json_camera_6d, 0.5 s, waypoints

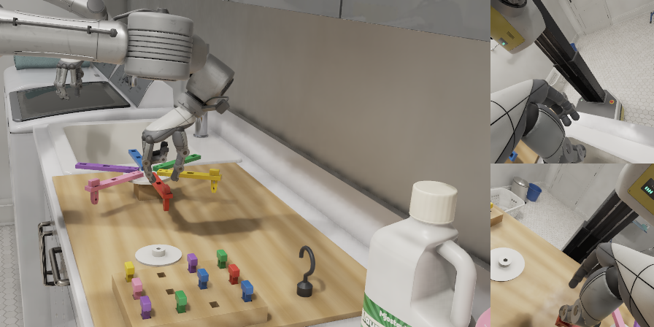R -173 26 1282, -4 95 30, -94 6 -34, 17, tips 15 27 134, 16 75 135, 7 47 75, -11 44 67. L -517 -207 1792, -4 96 29, 37 -26 89, 38, tips 14 -23 134, 26 -77 136, 7 -77 136, -11 -43 71. Base. Camera 541, 4 -95 -30
{"right": {"position": [-0.173, 0.026, 1.282], "rotation": [0.348, 0.293, -0.891, -0.936, 0.064, -0.345], "gripper": 0.017, "thumb": [0.015, 0.027, 0.134], "index": [0.016, 0.075, 0.135], "middle": [0.007, 0.047, 0.075], "ring": [-0.011, 0.044, 0.067]}, "left": {"position": [-0.517, -0.207, 1.792], "rotation": [-0.929, -0.147, 0.340, 0.368, -0.257, 0.894], "gripper": 0.038, "thumb": [0.014, -0.023, 0.134], "index": [0.026, -0.077, 0.136], "middle": [0.007, -0.077, 0.136], "ring": [-0.011, -0.043, 0.071]}, "base": [0.000, 0.000, 0.000]}

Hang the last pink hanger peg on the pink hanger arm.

{"right": {"position": [-0.172, 0.092, 1.102], "rotation": [0.364, 0.288, -0.886, -0.931, 0.069, -0.359], "gripper": 0.019, "thumb": [0.014, 0.026, 0.134], "index": [0.016, 0.075, 0.135], "middle": [0.007, 0.047, 0.080], "ring": [-0.011, 0.043, 0.071]}, "left": {"position": [-0.516, -0.207, 1.790], "rotation": [-0.929, -0.148, 0.340, 0.368, -0.259, 0.893], "gripper": 0.038, "thumb": [0.014, -0.023, 0.134], "index": [0.026, -0.077, 0.136], "middle": [0.007, -0.077, 0.135], "ring": [-0.011, -0.043, 0.071]}, "base": [0.000, 0.000, 0.000]}
